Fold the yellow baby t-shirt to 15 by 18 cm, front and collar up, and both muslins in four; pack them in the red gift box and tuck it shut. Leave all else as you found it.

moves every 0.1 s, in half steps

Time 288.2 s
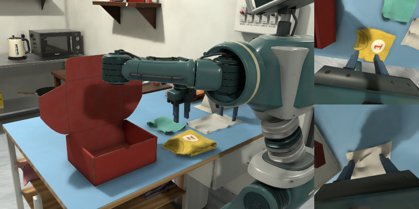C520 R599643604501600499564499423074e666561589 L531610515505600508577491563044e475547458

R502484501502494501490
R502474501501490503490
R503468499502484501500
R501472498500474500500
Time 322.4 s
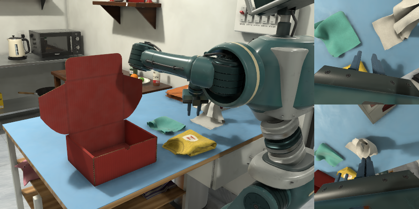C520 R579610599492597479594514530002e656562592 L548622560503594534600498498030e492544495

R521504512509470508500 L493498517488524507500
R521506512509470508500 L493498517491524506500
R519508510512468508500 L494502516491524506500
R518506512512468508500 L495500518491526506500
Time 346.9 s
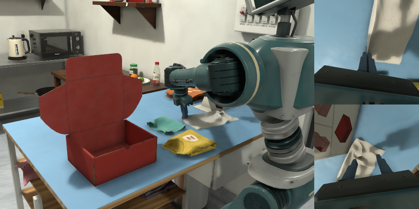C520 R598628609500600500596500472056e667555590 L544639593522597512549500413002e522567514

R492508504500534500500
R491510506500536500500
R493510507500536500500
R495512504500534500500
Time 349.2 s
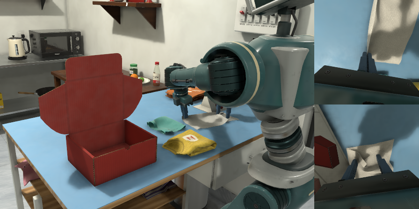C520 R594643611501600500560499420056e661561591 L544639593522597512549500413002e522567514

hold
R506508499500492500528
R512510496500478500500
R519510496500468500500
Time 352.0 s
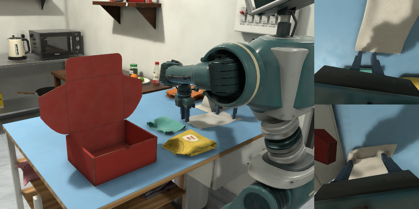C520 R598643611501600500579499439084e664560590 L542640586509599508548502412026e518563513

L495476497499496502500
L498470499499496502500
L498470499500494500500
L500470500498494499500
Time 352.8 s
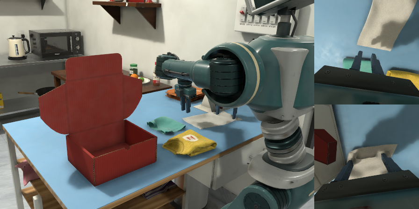C520 R598643611501600500579499439084e664560590 L543627585510599507558499419026e513557512

L510474499498488496500
L510474499498488496500
L510474499498488496500e499478502
L513474499498488496500e499482502
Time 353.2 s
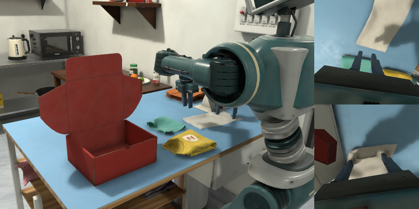C520 R598643611501600500579499439084e664560590 L545621585512599506565497424026e513553512

L517474499497488498500e503486502
L516476501497490498500
L513478502498492496500
L510486499499494497500
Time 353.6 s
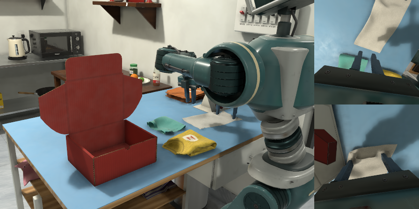C520 R598643611501600500579499439084e664560590 L548616585514599505570494429026e513550512

L504494501
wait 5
L502502501
hold
hold
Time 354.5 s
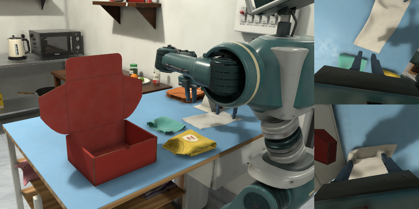C520 R598643611501600500579499439084e664560590 L549616585514599505571494430026e513550512

hold
R503496499500500500490 L496500492498492499524
R504484498500498500490 L490498479497484501500
R501468496502496501490 L484494466497476501500
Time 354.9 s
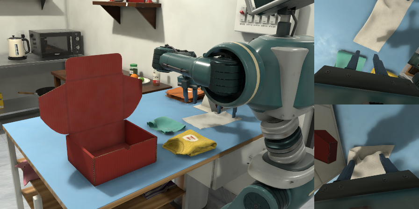C520 R599640610501600500580499440074e665560590 L547615582514599505577493436045e511549511

R497460493502492501463 L481494456496468499500
R493464493499486502500 L482494452496466499500e454482467
R488470492500480500500 L484494451497468501500e460476466
R482472488500476500500 L487492448497470501500
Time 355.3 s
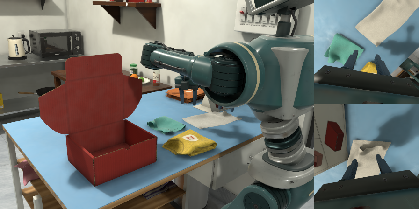C520 R597633608500600500587500450050e666557590 L543614571512599506590492457050e501545504

R473474482500474500500 L488492446496470499500
R466476480500474500500 L488492446497468501500
R465482477500474500500 L489496445496468502500
R463486476500474500500 L490496446494470501500
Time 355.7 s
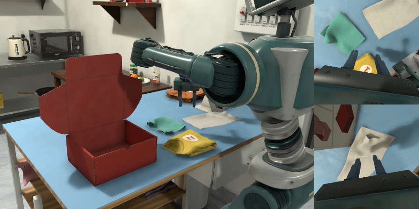C520 R590628604500600500595500468037e662556592 L541612559510599506598492481050e493542496

R462490475500474500500 L490496446497470501500
R460496473500472500500 L490498446497468501500
R459500475500468500500 L491500448497468501500
R456500476499466497500 L490500450497470501500e481484468
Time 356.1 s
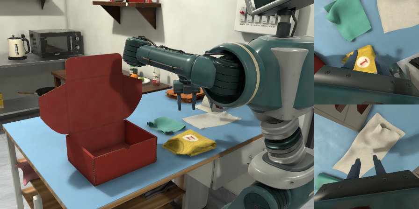C520 R582627599500600500599500488037e655557593 L539612548508599507600492502050e487540488

R453500473499466497500 L490500450497470501500
R451500472500468500500 L490500450497468501500
R450500474500468500500e452498504 L490500450499468502500
R448500473500466500500e446496502 L492500451499468502500
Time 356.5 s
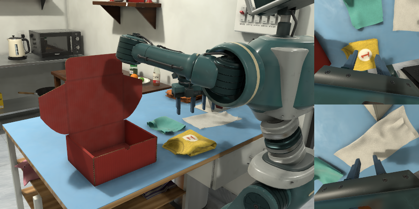C520 R570627592501600500599499517037e643557595 L536612536505600507596494529050e483537480

R448500473500466500500 L495502453497468501500
R452504475501466498500 L495502456497472501500
R454508479501466498500 L496502459497474501500
R454514479501466498500 L498504460497474501500
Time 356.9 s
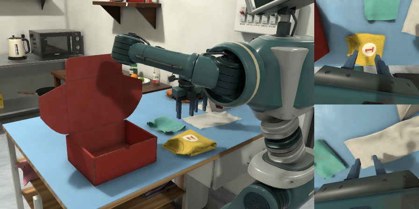C520 R560628588502600501592498539037e631558594 L535612527503600506588494547050e481536474

R457520478501468498500 L498506463496476502500
R465520484501474498500 L498504470498482503500
R473514490500482500500 L499502480499488502500
R487508494500490500500 L499502490
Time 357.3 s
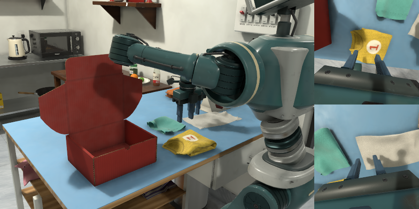C520 R552632584503600502581496558037e622560592 L535613520500600505580497560050e479536471

L502502497498498499500
hold
L500500500500500500500
R499500502500500500504
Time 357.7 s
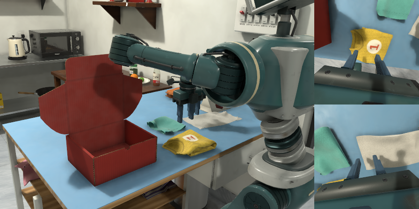C520 R552632584503600502581496558037e622560592 L535613520501600504580497560050e479536471

R499506502
R499512502
R499520502
R499526502
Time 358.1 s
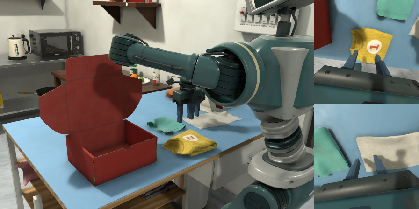C520 R551635585504600502581496558041e621562592 L535613520501600504580497560050e479536471

R499528502
R499526502502502501500
R500520500
R499514502
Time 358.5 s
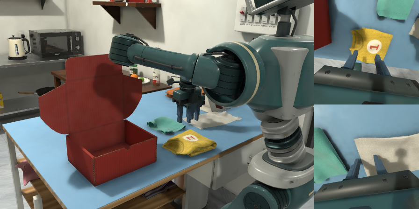C520 R551640585503600503581496558041e621564591 L535613520501600504580497560050e479536471

R499508502
hold
hold
hold
R500510500
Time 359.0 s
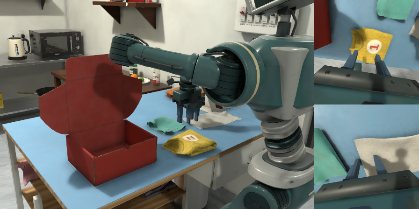C520 R551641585503600503582496558041e620565591 L535613520501600504580497560050e479536471

R500518500
R500518500
R500514500
hold
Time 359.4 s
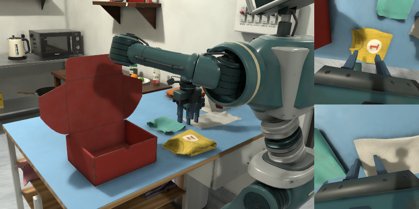C520 R551643585503600503582496558040e620566590 L535613520501600505580497560050e479536471

R502512501
hold
R500512500500500500500
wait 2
R503510502501500498481
R510510507502500497500
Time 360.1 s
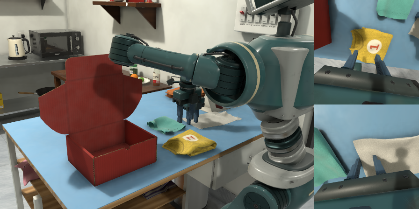C520 R551643585503600503581496558032e620566590 L535613520501600505580497560050e479536471

R513510509
R512510508
R507510504501500498496
hold
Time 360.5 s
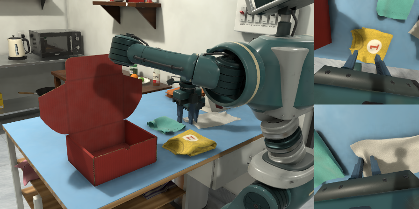C520 R552643586504600503581495558021e621565591 L535613520501600505580497560050e479536471

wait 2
R506512502501500498500
R506512502503500495496
R506514502503500495509
R500502500500500500500
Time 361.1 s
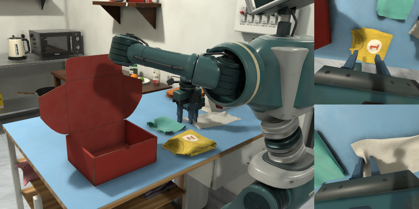C520 R552643586505600505581493558019e620565591 L535613520501600505580497560050e479536471

hold
hold
hold
hold
R500502500500500500490
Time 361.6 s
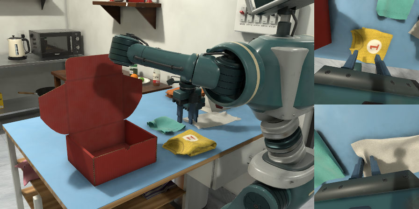C520 R552643586505600504581494558021e620565591 L535613520501600504580497560050e479536471

R505504503501500498490
R509508508502500497490
R509510508502500497494
R507508504501500498494
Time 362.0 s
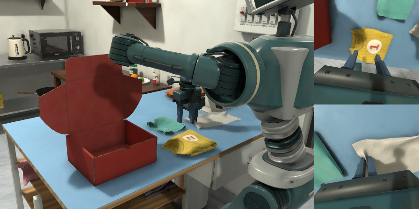C520 R553643587506600505581492558007e620565591 L535613520501600505580497560050e479536471

hold
hold
hold
hold
R504510501500500500490
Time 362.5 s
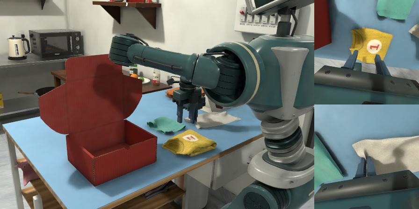C520 R553643587506600506581492558003e620565591 L535613520501600505580497560050e479536471

hold
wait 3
R502498501
R503494502498500499500
R505484503497500501500
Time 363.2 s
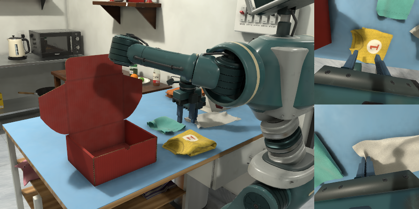C520 R553642587506600505581492558002e621565591 L535613520501600504580497560050e479536471

R505474503496500502500
R503470502
R502470501498500503500
R502476501
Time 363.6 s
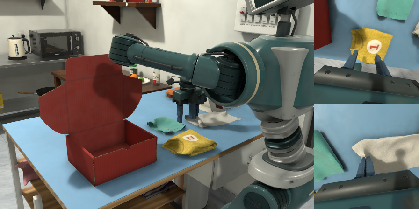C520 R554637587505600503581494558002e624562592 L535613520501600504580497560050e479536471

R502484501497500501500
R500492500
hold
hold
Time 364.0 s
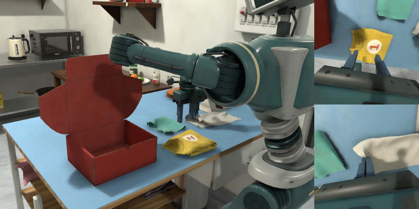C520 R554634587504600502581496558002e624561593 L535613520501600504580497560050e479536471

R502506501
R505514503
R508522506502500501500
R508524506
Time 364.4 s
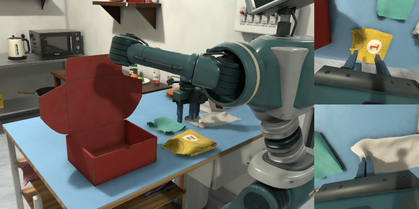C520 R556637588503600502581496558002e625562593 L535613520501600504580497560050e479536471

R507522504
R507516504501500498500
R503508502
hold
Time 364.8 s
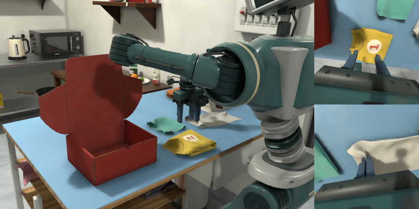C520 R557640589504600503581495558002e626564592 L535613520501600504580497560050e479536471

hold
hold
R495500497500500500540
R492502494500500500540
R492502494500500500539
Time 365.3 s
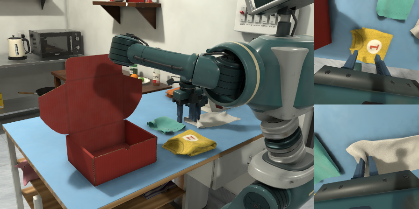C520 R555641588504600503581495558017e625564592 L535613520501600504580497560050e479536471

R492502494
hold
hold
hold
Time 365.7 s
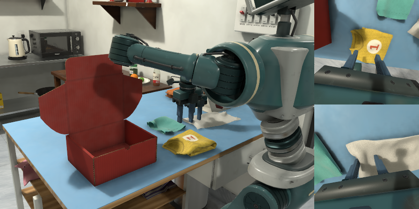C520 R555641588504600503581495558043e623564592 L535613520501600504580497560050e479536471

hold
hold
R494504494500502500500
R489506491
R492504494500502500500
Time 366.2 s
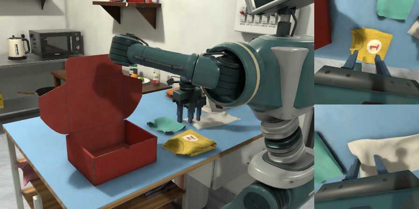C520 R553641586504600503582495557043e622565591 L535613520501600504580497560050e479536471

hold
hold
R501502498
R500510500
R500516500
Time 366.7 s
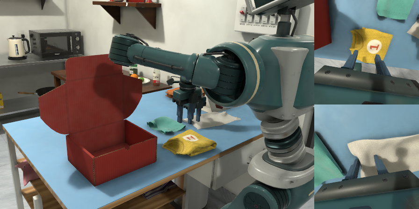C520 R553643586504600503582495557043e622565591 L535613520501600504580497560050e479536471

R500516500
hold
hold
hold
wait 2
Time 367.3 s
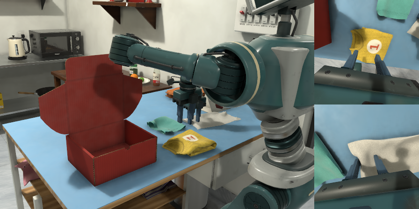C520 R553643586503600503582496557042e622566591 L535613520501600505580497560050e479536471

R503514499500500500500
hold
R503512499
hold
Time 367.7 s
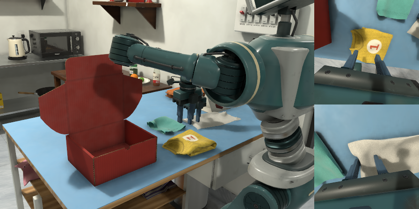C520 R553643586502600503582497557042e623566591 L535613520501600505580497560050e479536471

R503510499
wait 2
R504512501499500497490
R509514504501500496490
R512514508502500494490
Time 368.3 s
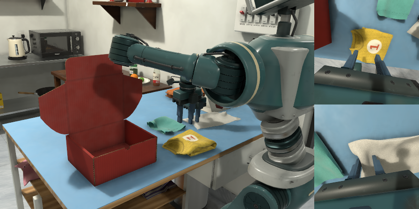C520 R553643586502600503582497557033e623566591 L535613520501600505580497560050e479536471

R511512505501500496490
hold
R508510503
hold
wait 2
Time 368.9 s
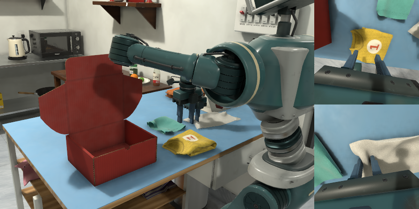C520 R554643587503600503582496557024e623566591 L535613520501600505580497560050e479536471

R508512503502502497490
R513514506503502495490
R514514507503500492490
R511512505502500494492
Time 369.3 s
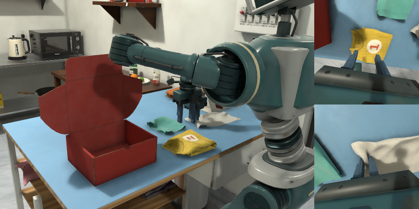C520 R555643588505600505582493557012e623565591 L535613520501600505580497560050e479536471

R508512503499500497493
R508512503499500497494
R506510502499500497494
R506510502499500497494
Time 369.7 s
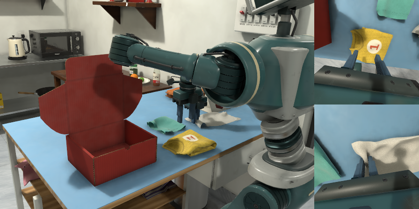C520 R555643588505600505582493557012e623565591 L535613520501600505580497560050e479536471

R506512502
hold
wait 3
R503500502500500500500
R506496502
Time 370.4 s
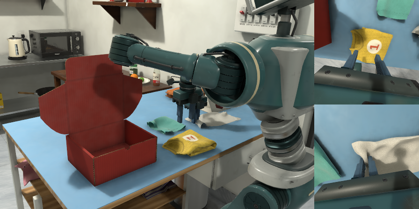C520 R555643588505600505582493557012e623565591 L535613520501600505580497560050e479536471

R505486503498502499500
R503474502
R502468501499500502500
R502470501498500503500
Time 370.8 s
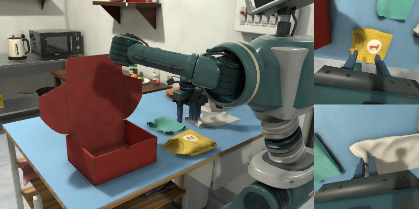C520 R556638588505600504582494557012e625563592 L535613520501600504580497560050e479536471

R502476501
R502484501
R502492501
hold
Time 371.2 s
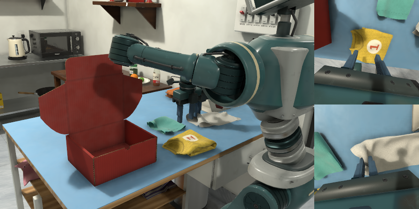C520 R556634588504600503582495557012e626561593 L535613520501600504580497560050e479536471

R500500500
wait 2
R498506499
R498512499
R497518498499500502500
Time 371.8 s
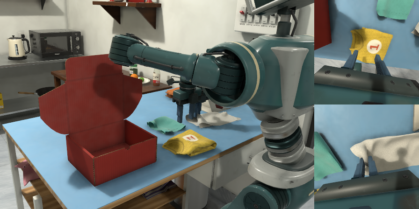C520 R556635588504600503582495557012e626562593 L535613520501600504580497560050e479536471

R496522499
R497520498
R497514498
R498508499
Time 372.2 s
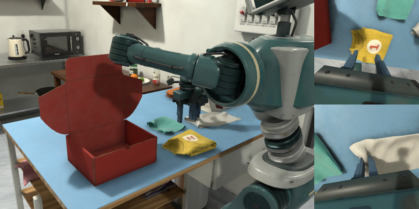C520 R555639588503600502582496557012e625564592 L535613520501600504580497560050e479536471

hold
hold
hold
hold
R497500498497500501521
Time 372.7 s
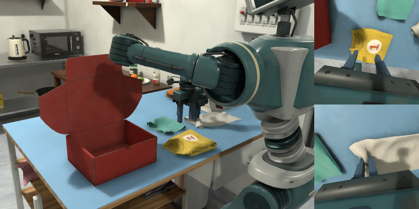C520 R555640588503600502582496557012e625564592 L535613520501600504580497560050e479536471

R492502494
R490504493
R490504493
hold
